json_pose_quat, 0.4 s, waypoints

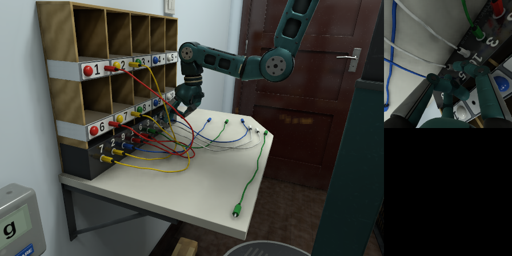R 458 131 60, 50 19 -84, 79 29 54, 30, tips 0 30 106, 17 10 152, -17 10 152. Base. Camera -150 751 353, 60 -72 -35, -76 -65 4
{"arm": {"position": [0.458, 0.131, 0.060], "rotation": [0.160, 0.548, 0.788, 0.230], "gripper": 0.030, "thumb": [0.000, 0.030, 0.106], "index": [0.017, 0.010, 0.152], "middle": [-0.017, 0.010, 0.152]}, "base": [0.000, 0.000, 0.000]}

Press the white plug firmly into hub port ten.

{"arm": {"position": [0.445, 0.171, 0.055], "rotation": [0.125, 0.568, 0.775, 0.247], "index": [0.018, 0.010, 0.152]}}
